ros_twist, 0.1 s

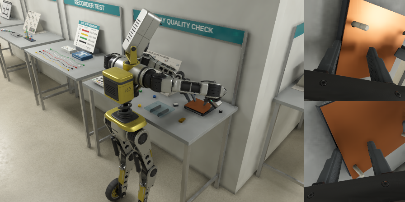R 499 -282 45, 17 49 -85, 0 87 50, 44. L 498 -143 44, 18 -49 -85, 0 -87 50, 45. Base. Camera -901 -1117 984, 62 62 -49, 71 -71 0

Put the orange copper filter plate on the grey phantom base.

right_twist: {linear: {x: -0.001, y: -0.020, z: -0.002}, angular: {x: 0.00, y: 0.00, z: 0.00}}
right_gripper: {position: 0.045}
left_twist: {linear: {x: -0.001, y: 0.019, z: -0.006}, angular: {x: 0.00, y: 0.00, z: 0.00}}
left_gripper: {position: 0.045}
cmd_vel: {linear: {x: 0.000, y: 0.000}, angular: {z: 0.00}}
